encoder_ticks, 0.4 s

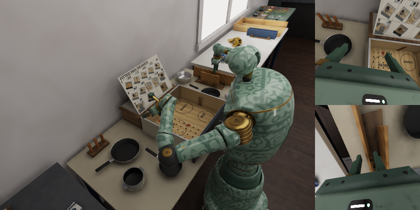R joints 56 81 -53 42 120 -97 2, 345 -753 855, 0 0 -100, 23 97 0, 35. L joints 83 42 -69 120 72 -91 -99, 572 115 1008, 68 -25 -69, -34 -94 0, 110. Torso joints 270. Base. Camera 119 876 1768, 36 -69 -63, -91 -41 -8
2687,2967,1441,2529,3418,947,2066,35,2996,2524,1258,3410,2869,1018,925,110,270,0,0,2048

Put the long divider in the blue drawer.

2645,2921,1439,2469,3404,1023,1999,35,2996,2524,1258,3410,2869,1018,925,110,270,0,0,2048
